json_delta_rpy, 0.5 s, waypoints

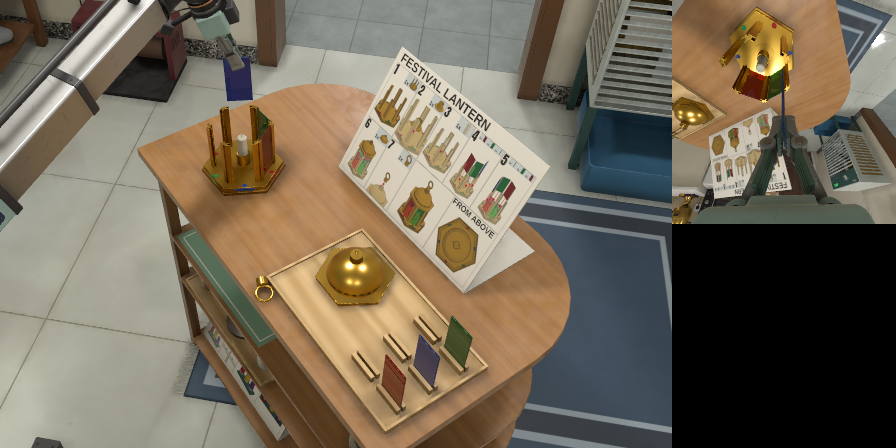R 805 -395 1075, 8 -32 -94, 97 25 0, 2. Camera -423 -776 2028, 66 9 -75, 16 -99 2

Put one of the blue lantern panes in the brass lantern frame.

{"arm": {"position": {"x": 7.6, "y": 5.5, "z": -70.6}, "rotation": {"roll": 0.0, "pitch": -0.1, "yaw": 1.1}, "grip": 0.00}}
